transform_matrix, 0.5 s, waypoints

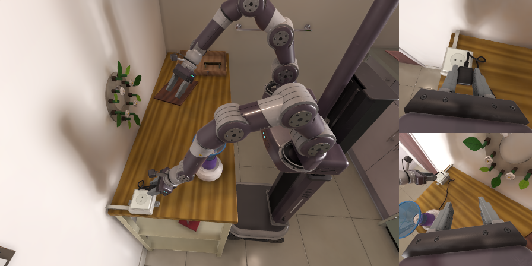R 550 -135 338, 50 50 -71, 71 -70 1, 60. L 607 242 113, 70 1 -71, 0 -100 0, 35. Base. Camera 368 608 897, 6 -66 -75, -100 -7 -1
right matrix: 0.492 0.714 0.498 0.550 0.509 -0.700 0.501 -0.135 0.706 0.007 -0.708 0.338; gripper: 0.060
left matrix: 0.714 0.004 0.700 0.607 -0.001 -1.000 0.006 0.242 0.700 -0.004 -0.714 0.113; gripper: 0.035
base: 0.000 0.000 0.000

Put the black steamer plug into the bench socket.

left matrix: 0.713 0.005 0.701 0.634 0.000 -1.000 0.008 0.252 0.701 -0.006 -0.713 0.108; gripper: 0.025
